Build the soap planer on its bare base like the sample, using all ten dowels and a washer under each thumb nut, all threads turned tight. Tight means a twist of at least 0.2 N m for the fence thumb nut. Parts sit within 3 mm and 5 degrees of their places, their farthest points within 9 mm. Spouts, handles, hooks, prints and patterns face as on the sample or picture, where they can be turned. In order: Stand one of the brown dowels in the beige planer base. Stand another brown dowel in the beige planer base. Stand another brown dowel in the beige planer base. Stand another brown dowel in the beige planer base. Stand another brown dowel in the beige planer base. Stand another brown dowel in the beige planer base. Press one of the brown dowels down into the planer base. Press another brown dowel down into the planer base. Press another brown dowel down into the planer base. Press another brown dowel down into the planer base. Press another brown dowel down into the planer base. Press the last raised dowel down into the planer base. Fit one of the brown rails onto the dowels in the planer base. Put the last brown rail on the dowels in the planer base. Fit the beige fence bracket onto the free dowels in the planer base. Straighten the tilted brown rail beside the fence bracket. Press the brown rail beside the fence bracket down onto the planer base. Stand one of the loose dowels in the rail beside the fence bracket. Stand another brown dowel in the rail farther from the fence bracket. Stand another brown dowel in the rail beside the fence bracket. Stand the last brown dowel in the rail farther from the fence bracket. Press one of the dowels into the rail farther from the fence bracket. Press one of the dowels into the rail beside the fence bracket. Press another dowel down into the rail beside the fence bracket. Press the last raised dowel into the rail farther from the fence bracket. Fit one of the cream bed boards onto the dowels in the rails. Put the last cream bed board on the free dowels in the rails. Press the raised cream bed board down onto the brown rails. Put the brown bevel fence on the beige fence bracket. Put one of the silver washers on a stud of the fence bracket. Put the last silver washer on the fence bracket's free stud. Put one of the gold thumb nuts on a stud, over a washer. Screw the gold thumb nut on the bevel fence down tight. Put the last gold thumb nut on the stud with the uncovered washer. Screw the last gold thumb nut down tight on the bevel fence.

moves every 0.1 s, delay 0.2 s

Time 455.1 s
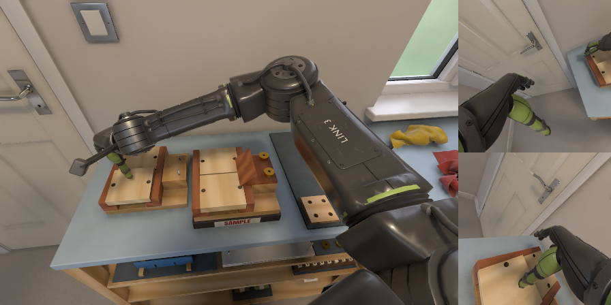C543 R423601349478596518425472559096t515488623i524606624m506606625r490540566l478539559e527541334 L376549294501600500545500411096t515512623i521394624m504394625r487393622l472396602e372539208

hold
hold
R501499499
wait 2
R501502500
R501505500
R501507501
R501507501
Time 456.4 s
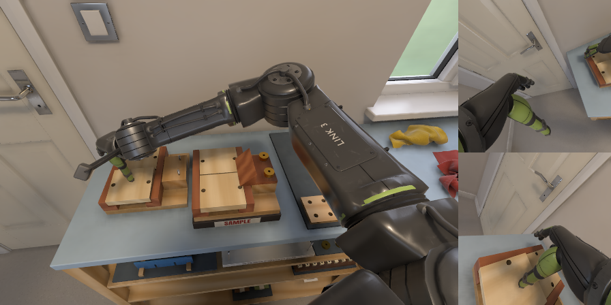C543 R423605349478596517425472559096t515488623i524606624m506606625r490540566l478539559e527544334 L376549294501600500545500411096t515512623i521394624m504394625r487393622l472396602e372539208

R501505501
R502505501
R502506500e496500499
R502506500e496500499
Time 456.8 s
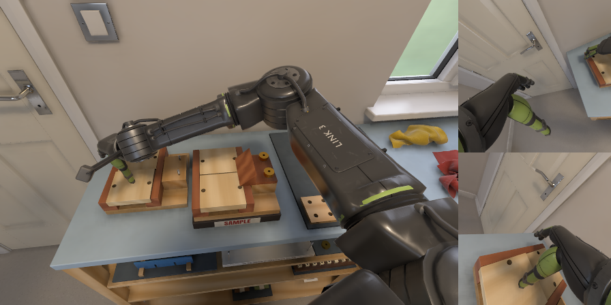C543 R423607349478596517425472559096t515488623i524606624m506606625r490540566l478539559e526545334 L376549294501600500545500411096t515512623i521394624m504394625r487393622l472396602e372539208

R502508500e498505500
R502510501501500500500e500510501
R502512501e500511501
R502514501
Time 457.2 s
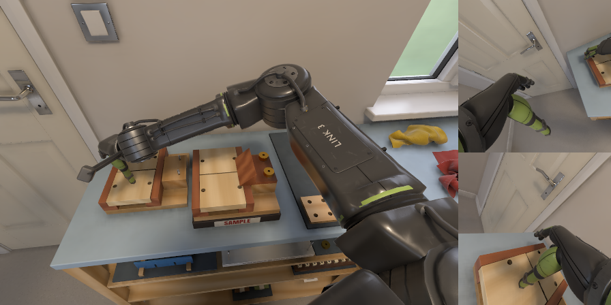C543 R423608350479596517424473560096t515488623i524606624m506606625r490540566l478539559e525545335 L376549294501600501545500411096t515512623i521394624m504394625r487393622l472396602e372539209

R503514500t500501500
R503514500
hold
Rt501501501
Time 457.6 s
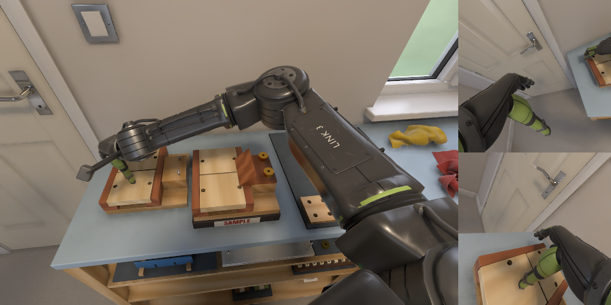C543 R422608350480597516424474560096t514487623i524606624m506606625r490540566l478539559e525545335 L376549294501600501545500411096t515512623i521394624m504394625r487393622l472396602e372539209

R503509500
R503504499t502502501
R503499499
R502495498
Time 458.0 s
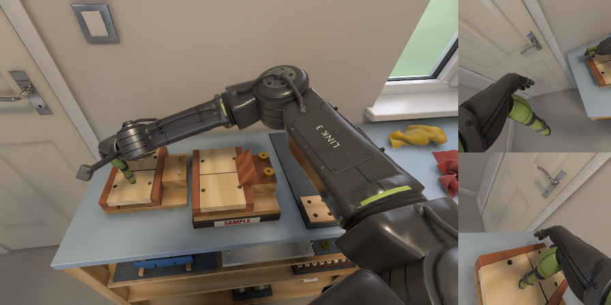C543 R423608350480597516424475560096t515488623i524606624m506606625r490540566l478539559e525544334 L376549294501600500545500411096t515512623i521394624m504394625r487393622l472396602e372539209

R502490498
R501487498t500499500
R501483499
R501482499t499499500e500487498
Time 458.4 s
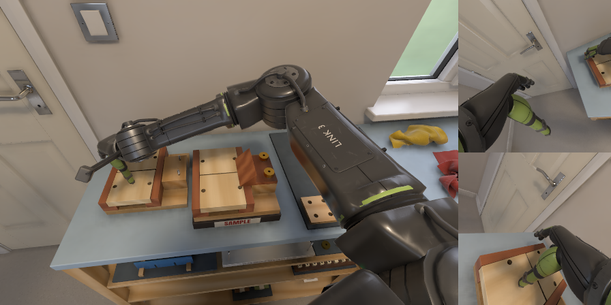C543 R423606349479596517424473559096t516489623i524606624m506606625r490540566l478539559e526544334 L376549294501600500545500411096t515512623i521394624m504394625r487393622l472396602e373539208

R502487500
hold
hold
hold
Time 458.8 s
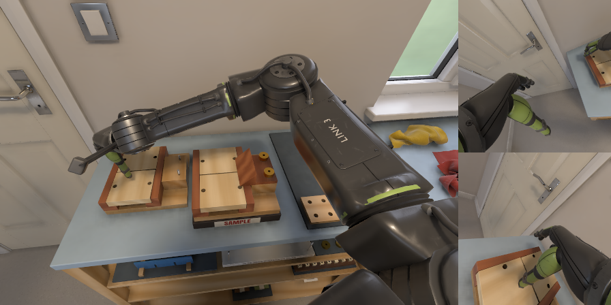C543 R423600349478596518425472559096t515488623i524606624m506606625r490540566l478539559e527540334 L376549294501600500545500411096t515512623i521394624m504394625r487393622l472396602e372539208

hold
R501484499
R501469499
R501462499
R501464499e502478495
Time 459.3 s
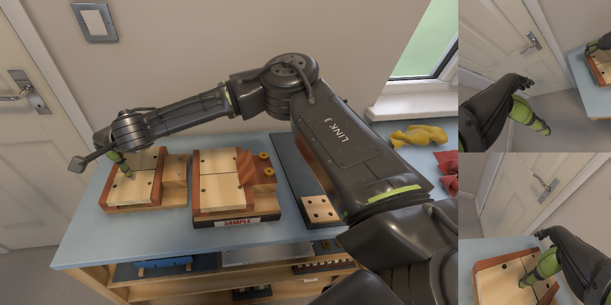C543 R423594349478596518425472559096t515488623i524606624m506606625r490540566l478539559e528536333 L376549294501600500545500411096t515512623i521394624m504394625r487393622l472396602e373539208

R501464500e502478494
R501466500
R502478499
hold
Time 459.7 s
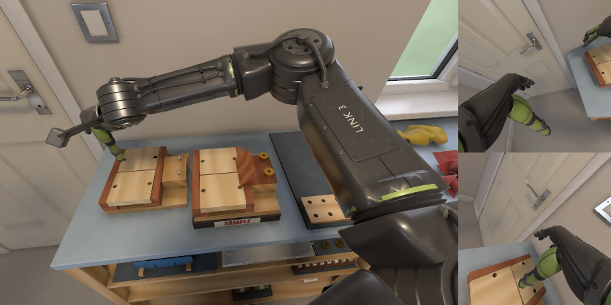C543 R423581349478596518424472559096t515488623i524606624m506606625r490540566l478539559e529528331 L376549294501600500546500411096t515512623i521394624m504394625r487393622l472396602e372539208

hold
hold
hold
hold
R502499500499500500500
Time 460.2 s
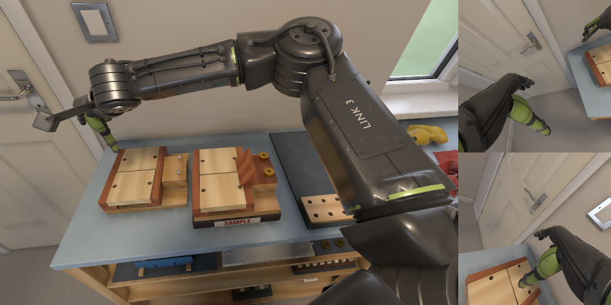C543 R423577349478596518425472559096t515488623i524606624m506606625r490540566l478539559e529527331 L376549294501600500545500411096t515512623i521394624m504394625r487393622l472396602e372539208

R504500501498501500500
R507501502496502500500
R511503503494504500500
R515504504492505499500
R518506504490505499500
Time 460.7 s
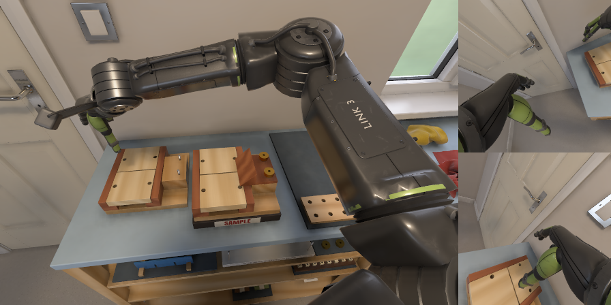C543 R425578349479597514426475562096t515488623i524606624m506606625r490540566l478539559e531527332 L376549294501600500545500411096t515512623i521394624m504394625r487393622l472396602e373539208

R521506504488506499500
R524507503485508499500
R526507502483509500500
R529507501481509500500
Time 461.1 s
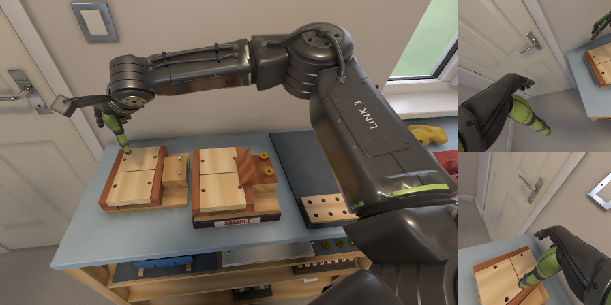C543 R433581351481598500432487572096t515488623i524606624m506606625r490540566l478539559e537530334 L376549294501600500545500411096t515512623i521394624m504394625r487393622l472396602e372539208

R531507499480508499500
R533506497478509499500
R536505496475510501500
R539503497472511502500
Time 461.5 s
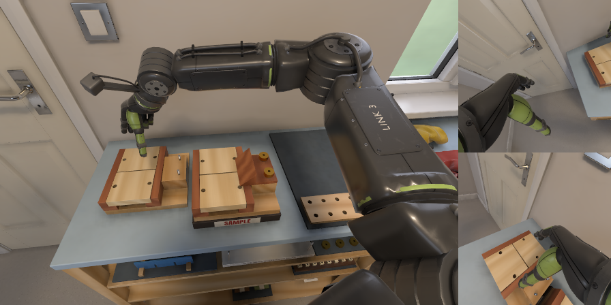C543 R446585350480593470444514581096t515488623i524606624m506606625r490540566l478539559e548534336 L376549294501600500545500411096t515512623i521394624m504394625r487393622l472396602e372539208

R542501502470514504500
R545501512470518506500
R550503523471522507500e543530494
R557507533473526506500e545536490
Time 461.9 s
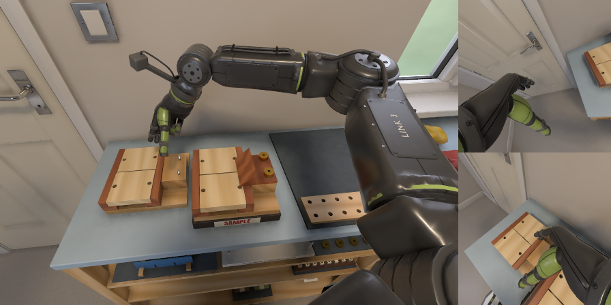C543 R461585349468575443457542580096t515488623i524606624m506606625r490540566l478539559e565543335 L376549294501600501545500411096t515512623i521394624m504394625r487393622l472396602e372539208

R566512538474529505500e547535483
R576514538475531505500e548528478
R585514535476532504500e549523472
R593511531478532503500e548514467
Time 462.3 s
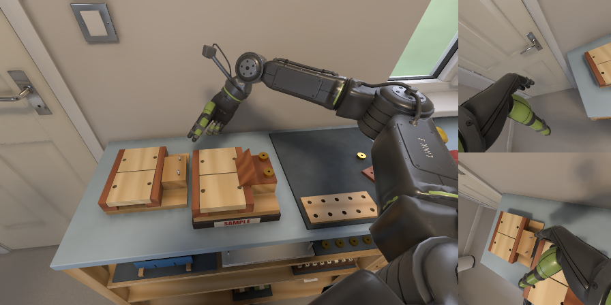C543 R485588363437546438483570569096t515488623i524606624m506606625r490540566l478539559e585557328 L376549294501600500545500411096t515512623i521394624m504394625r487393622l472396602e372539208

R599509524479532502500e546506463
R604502517481532501500e543498460
R606495509483532499500e539490457
R604488502485531498500e534480458
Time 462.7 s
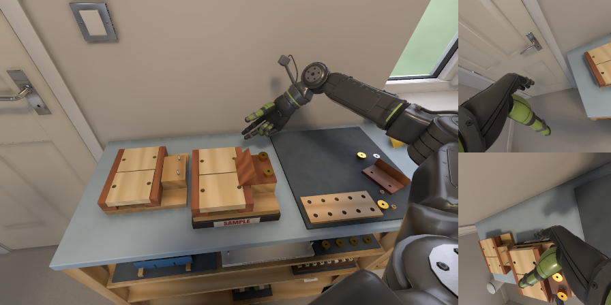C543 R525592377410525464508589544096t515488623i524606624m506606625r490540566l478539559e606560312 L376548294501600500545500411096t515512623i521394624m504394625r487393622l472396602e372539208

R598486496487529495500e527475461
R588490492488527492500e519472467 Le501500500
R578499490488525489500e512470474
R574505489488525485500e507466479
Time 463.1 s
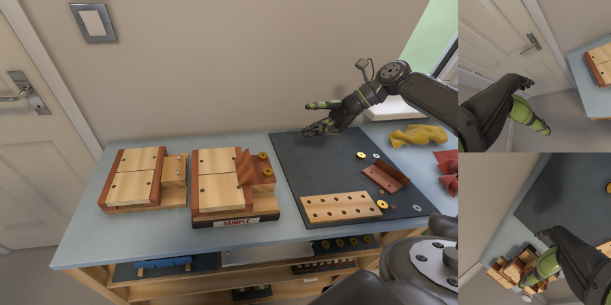C543 R573588379404528506528595513096t515488623i524606624m506606625r490540566l478539559e618550296 L375548294501600500546500411096t515512623i521394624m504394625r487393622l472396602e371539208

R568504488488523484500e502467485
R560504485488521484500e498469491
R553502482486521484500e494468495
R545501478483522484500e491469500
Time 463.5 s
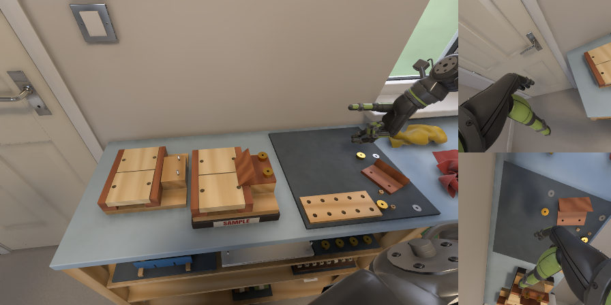C543 R600591376417548528546588486096t515488623i524606624m506606625r490540566l478539559e619536289 L375549294501600500545500411096t515512623i521394624m504394625r487393622l472396602e371539208

R538500476481523484500e489473504
R533499475481523484500e488476507
R529496476482523484500e486478510
R525492478483521484500e484479512
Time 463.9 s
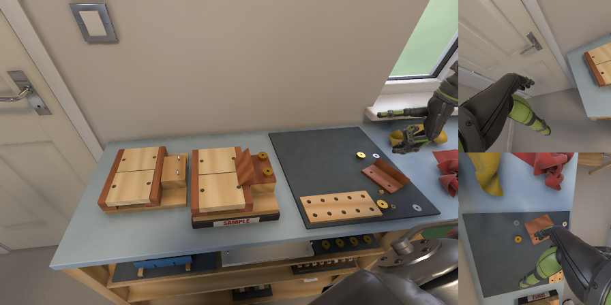C543 R621592367443574536554567449096t515488623i524606624m506606625r490540566l478539559e615524290 L375548294501600500545500411096t515512623i521394624m504394625r487393622l472396602e371539208

R519490481485518484500e483482514
R512487486487515485500e482484514
R504485490489511487500e482486515
R497484493490507489500
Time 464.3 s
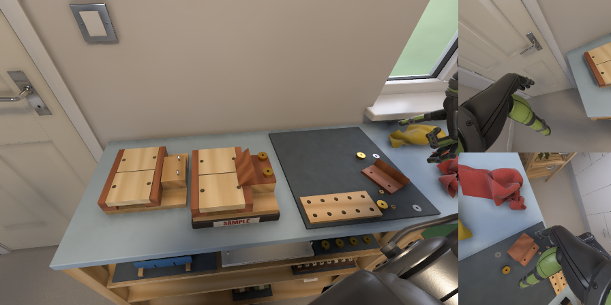C543 R632590358473592529547539421096t515488623i524606624m506606625r490540566l478539559e607516295 L375548294500600500545500411096t515512623i521394624m504394625r487393622l472396602e371539208

R491486496490503491500
R486488499490501493500
R484489500491500494500
R484490500492500495500
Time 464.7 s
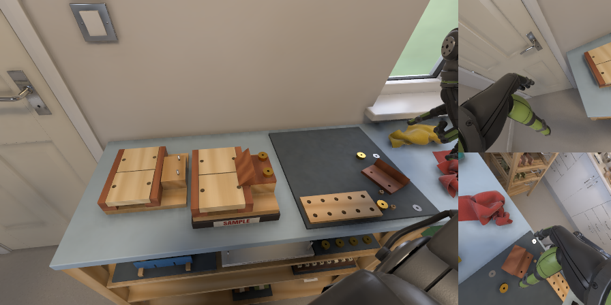C543 R631584355492599514544516412096t515488623i524606624m506606625r490540566l478539559e600511301 L375548294501600500546500411096t515512623i521394624m504394625r487393622l472396602e372539208

R485493500493499496500
R487494501494499497500
R489495500495499498500
R491496500496499498500
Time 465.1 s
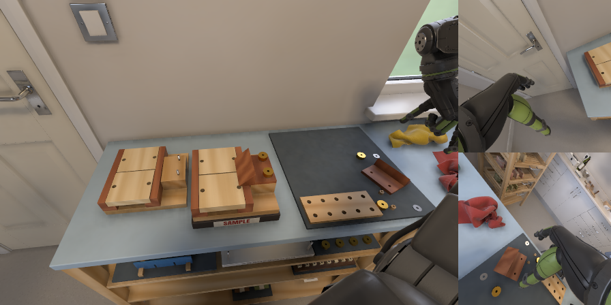C543 R625581355498600504545505411096t515488623i524606624m506606625r490540566l478539559e594510306 L375548294501600500545500411096t515512623i521394624m504394625r487393622l472396602e372539208

R493498500497499499500
R495498499498500499500
R497498499
hold
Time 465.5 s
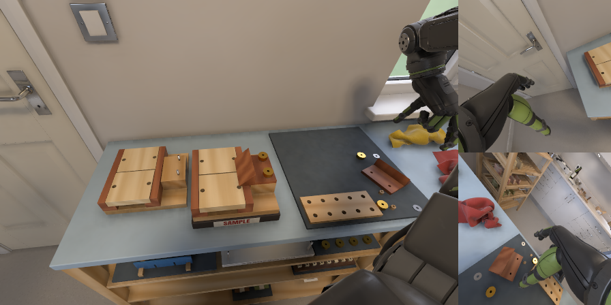C543 R622580356501600498547498412096t515488623i524606624m506606625r490540566l478539559e591509309 L375549294501600500545500411096t515512623i521394624m504394625r487393622l472396602e372539208

hold
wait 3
R499499498
hold
R499499498
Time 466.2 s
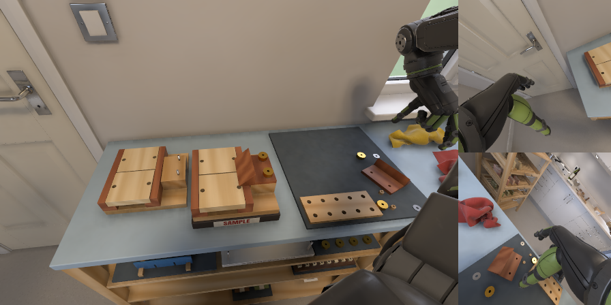C543 R621580356501600498546498411096t515488623i524606624m506606625r490540566l478539559e591509309 L375549294501600500545500411096t515512623i521394624m504394625r487393622l472396602e372539208

hold
hold
R500496499
hold
R500510499
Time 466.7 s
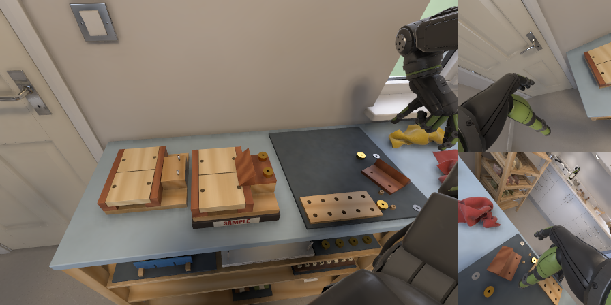C543 R621580355501600498546498411096t515488623i524606624m506606625r490540566l478539559e591509308 L375548294501600500545500411096t515512623i521394624m504394625r487393622l472396602e372539208

R500527498499499500500
R500539498
R499544499e503517511
R499543499e502518511
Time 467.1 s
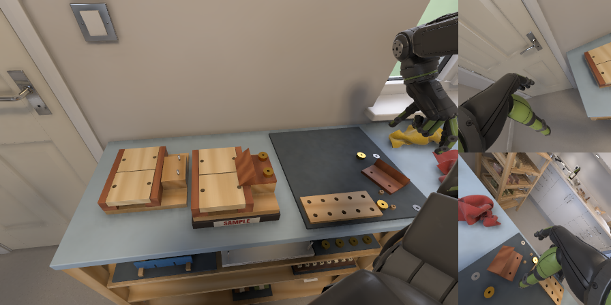C543 R621587355501600497547497412096t515488623i524606624m506606625r490540566l478539559e593513311 L375549294501600500545500411096t515512623i521394624m504394625r487393622l472396602e372539208

R499537498e502518510
R500530498e502516508
R500522498
R500513499
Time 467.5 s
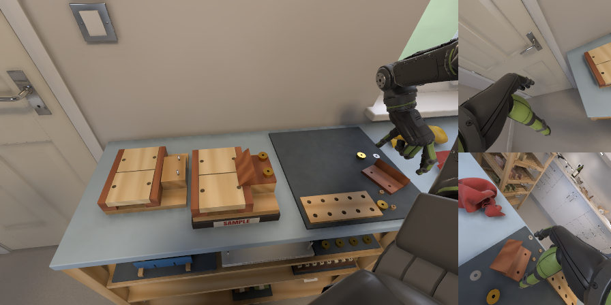C543 R621605354501600497547496412096t515488623i524606624m506606625r490540566l478539559e593521315 L375548294501600500546500411096t515512623i521394624m504394625r487393622l472396602e372539208

R500507499
R499502499
hold
hold
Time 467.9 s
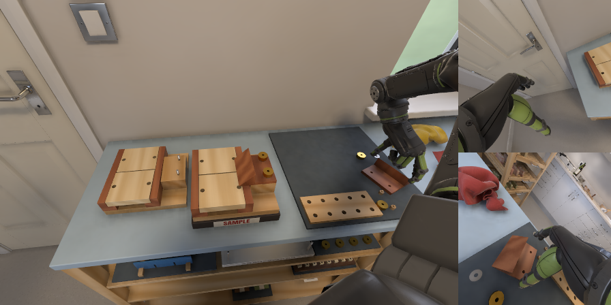C543 R621611355501600497547497412096t515488623i524606624m506606625r490540566l478539559e593523316 L375548294501600500545500411096t515512623i521394624m504394625r487393622l472396602e372539208

hold
hold
hold
R500499499
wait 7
R501500499500500501500
R502503499
R502507498
